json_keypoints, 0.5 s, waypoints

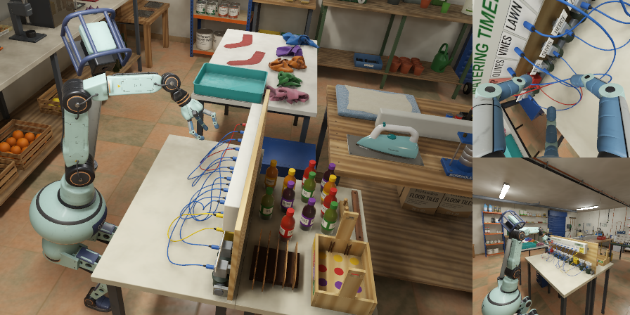R 509 145 255, 63 1 -78, -78 -2 -63, 70, tips 0 -43 146, 37 21 145, -37 22 146. Base. Camera 792 -1214 1165, -9 79 -60, 98 17 8
{"arm": {"points": [433.3, 143.8, 348.1, 543.6, 145.9, 282.8, 473.6, 144.3, 226.4], "thumb": [0.0, -42.7, 145.6], "index": [37.3, 21.4, 145.2], "middle": [-37.2, 21.9, 145.6]}, "base": [0.0, 0.0, 0.000]}

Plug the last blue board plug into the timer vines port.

{"arm": {"points": [415.7, 144.5, 340.7, 525.3, 146.8, 274.4, 455.0, 145.2, 218.8], "thumb": [0.0, -43.1, 145.2], "index": [37.0, 21.4, 145.3], "middle": [-37.1, 21.7, 145.7]}, "base": [-0.1, 0.3, 0.000]}
